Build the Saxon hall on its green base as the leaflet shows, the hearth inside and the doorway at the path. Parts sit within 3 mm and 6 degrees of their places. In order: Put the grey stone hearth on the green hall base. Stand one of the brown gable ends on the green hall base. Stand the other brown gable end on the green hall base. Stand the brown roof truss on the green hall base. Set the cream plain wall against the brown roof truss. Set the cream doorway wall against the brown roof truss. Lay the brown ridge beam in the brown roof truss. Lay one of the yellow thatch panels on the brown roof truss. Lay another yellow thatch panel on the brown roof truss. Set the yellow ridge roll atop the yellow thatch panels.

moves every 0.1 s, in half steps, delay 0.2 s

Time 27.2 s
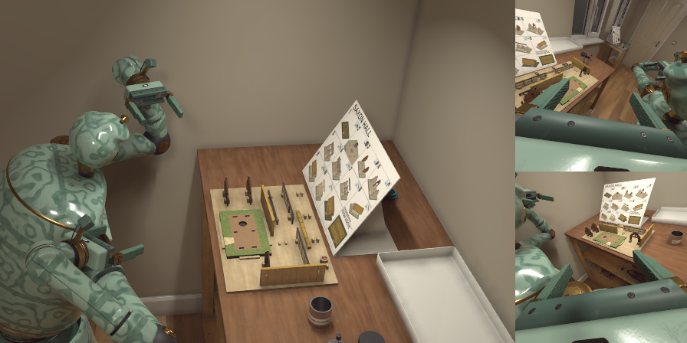C534 R434757550556533576581496442110e458782493 L444740659554526420420488441110e430795717

hold
B501495500
B502484500
B504469500
R501500494 L502498493 B506455500
L501498494 B507447500
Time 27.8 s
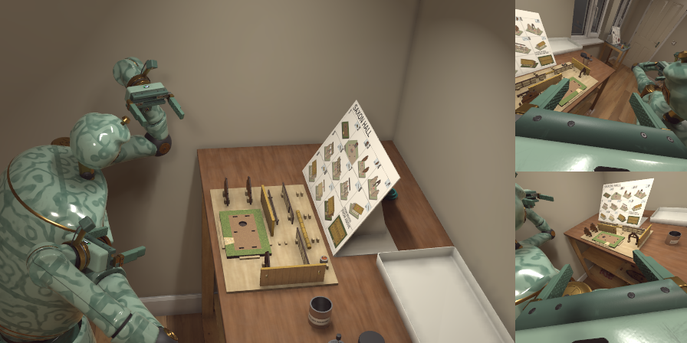C534 R435757549556533576581496442110e459782490 L445740658554526420420488441110e431795714

R500500497 B508444501
B508447501
B506455500
B504468500
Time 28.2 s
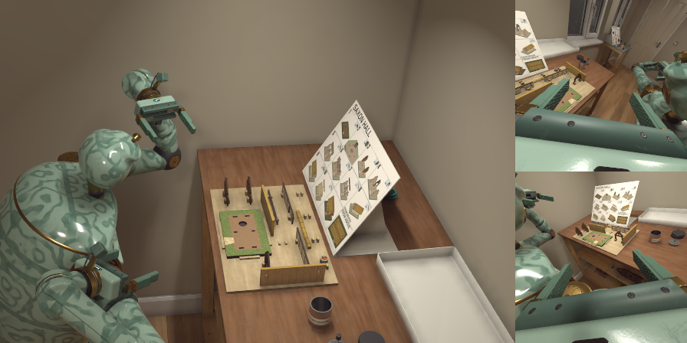C534 R445757529556533576581496442110e469782471 L455740638554526420420488441110e440795696

B502483500
hold
hold
hold
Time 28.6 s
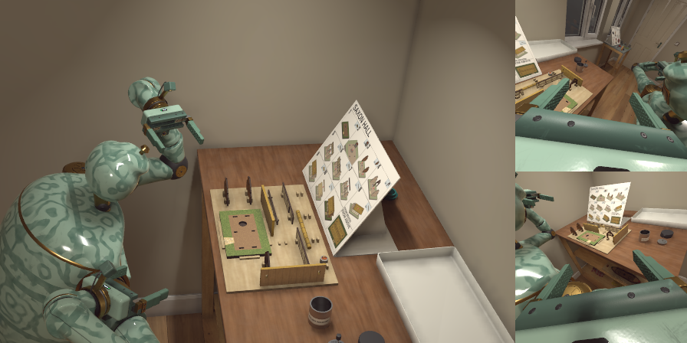C534 R451757516556533576581496442110e476782459 L461740625554527420420488441110e447795684

hold
hold
R497494500 L497492500e490494507
R496486498e488496494 L496484498e478486517
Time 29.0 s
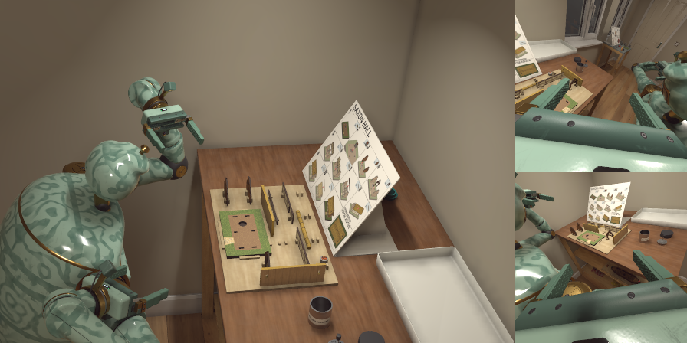C534 R451757517556533576581496442110e476782459 L461740626554526420420488441110e447795683

R494476499e484494492 L494476499e469478521
R494470499e485486494 L494470499502500499500e466474518
R497464500e486478498 L497464500e464466515
R497458500500500497500e485474497 L496456498e462460513
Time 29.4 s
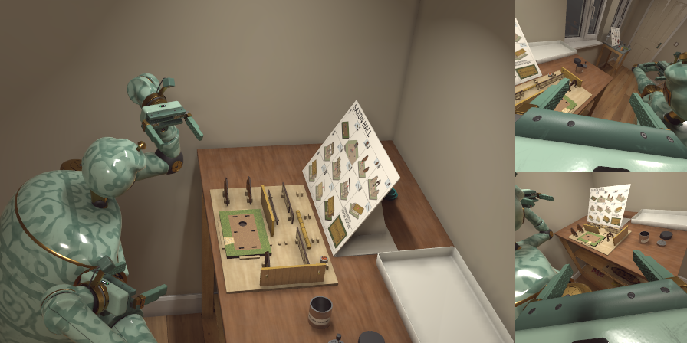C534 R451753517556533576581496442110e473781458 L460736626555526420420488441110e443792686

R496450498e481470495 L496450498e462452513
R492442496e474460489 L497444500e464446512
R482442493502500496500e477454490 L497446500e466450508
R477446493502500493500e480450493 L496450501499500498500e468454504
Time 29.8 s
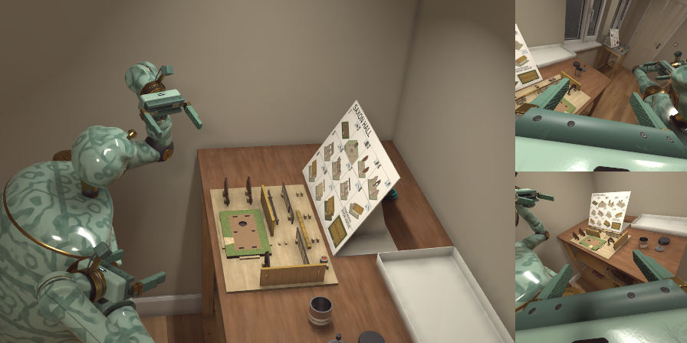C534 R450744516556532576581495442110e470775457 L460727625554527421420489441110e435783689

R476450491502500493500e484452495 L497456500e470458503
R477450493504500495500e482452493 L498458501e472456503
R480456493504500495500e486456495 L500462500e474460502
R480460493501500494500e488458497 L499464498e477462500
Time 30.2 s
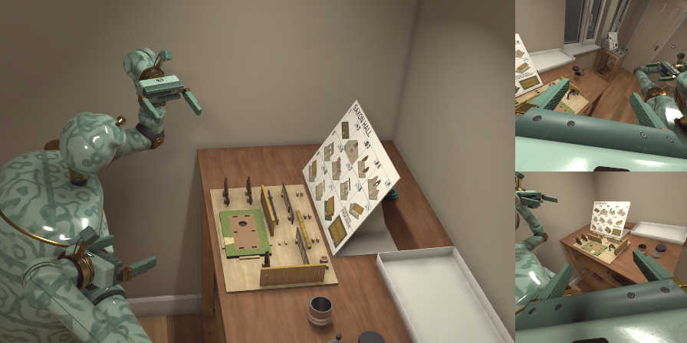C534 R446732515557529577581493442110e465765455 L460717625555526420420489441110e429773690

R480458493501500494500e486458495 L499462498e477462500
R477456493504500495500e484456495 L498460501e476460501
R477454493504500495500e486456495 L498460501e476458501
R480454493501500494500e486454495 L497460500e477458500
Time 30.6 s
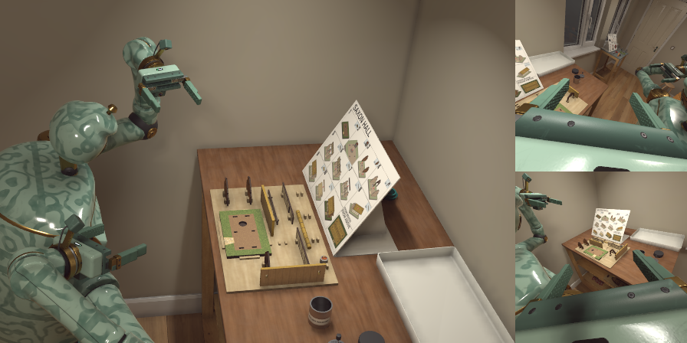C534 R441723513558526577581491442110e462756454 L460709625555526420420489441110e424765691

R480454493501500494500e486454495 L499460498e479456499
R480454493502500496500e486454495 L500460500e479456499
R480454493502500496500e486454495 L498460501e479456499
R480454493501500494500e486454495 L498460501e479456499
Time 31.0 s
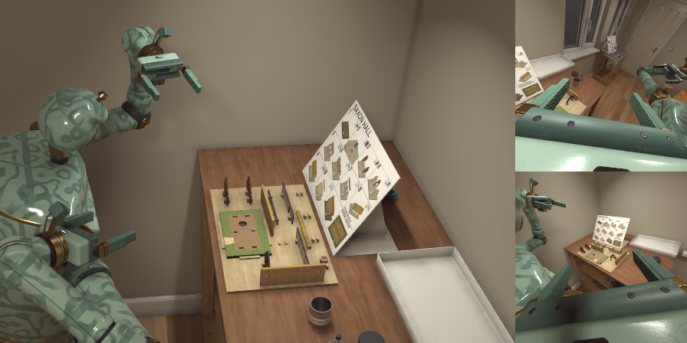C534 R438715512559523577581489442110e459747453 L460701625555526420420489441110e419756691

R477450493502500493500e482452493 L500454500e480450500
R480456493e486456495 L500458500e480454500
R482458493502500496500e488458497 L499462498e482456499
R484458495502500496500e488458497 L500462500e482458499
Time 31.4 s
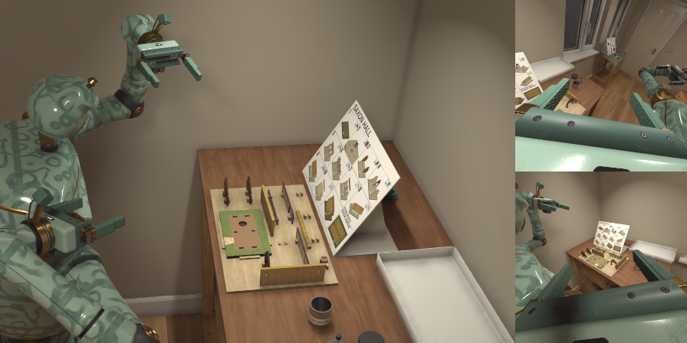C534 R433704510560519578580486442110e456737452 L460691625555526420420489441110e415746690

R482454493502500496500e486456495 L500460500e482456499
R481452495502500496500e486452495 L498458501e482452499
R481454495502500496500e488452497 L498458501e483452498
R482454493501500494500e488452497 L500458500e483452498
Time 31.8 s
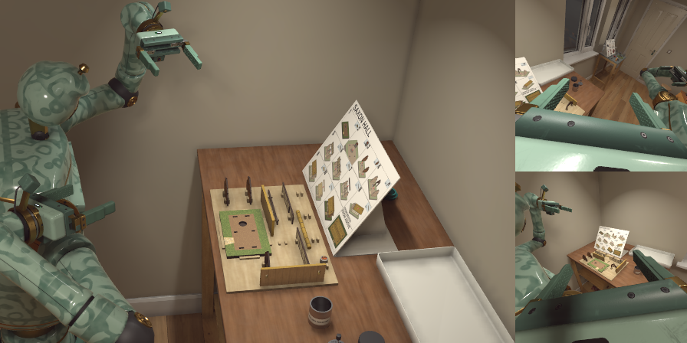C534 R429695509561516578580485441110e453728451 L460684625555526420420489441110e411737690

R482454493e488452497 L500458500e483450498
R482450493502500496500e486450495 L500454500e483446501
R484454495502500496500e489456496 L500458500500500500500e484452499
R485456497502500496500e489456496 L500460500e486452498
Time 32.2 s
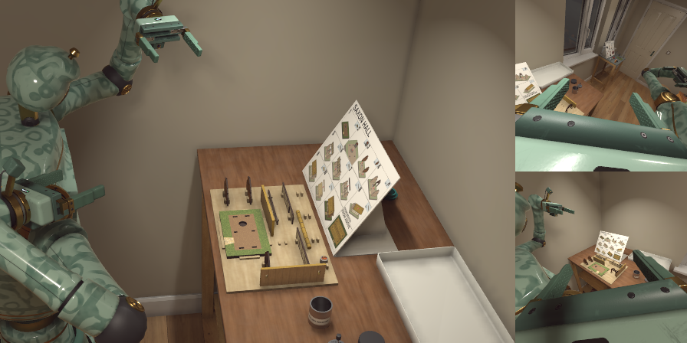C534 R426685508561514578579483441110e451718450 L460675625555526420420489441110e407727690

R486454495502500496500e489454496 L500458500e486452498
R485454494e490454497 L500458500e486450501
R486458495500500497500e490456497 L500460500e486454501
R488460497500500497500e490458497 L500462500500500500500e487456500
